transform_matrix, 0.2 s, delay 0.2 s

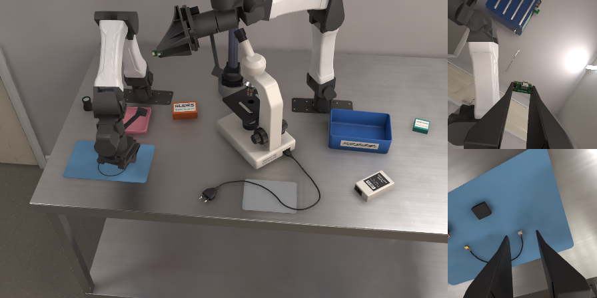R 363 -276 31, 5 -1 -100, 22 97 0, 36. L 343 -137 410, 31 -94 -15, 36 -3 93, 24. Camera 1343 130 1176, -67 -8 -74, -10 99 -2
right matrix: -0.974 0.223 0.047 0.363 0.223 0.975 -0.011 -0.276 -0.049 0.000 -0.999 0.031; gripper: 0.036
left matrix: 0.881 0.358 0.308 0.343 0.340 -0.028 -0.940 -0.137 -0.328 0.933 -0.146 0.410; gripper: 0.024

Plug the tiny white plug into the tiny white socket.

right matrix: -0.974 0.223 0.047 0.368 0.223 0.975 -0.011 -0.278 -0.049 0.000 -0.999 0.024; gripper: 0.028
left gripper: 0.014
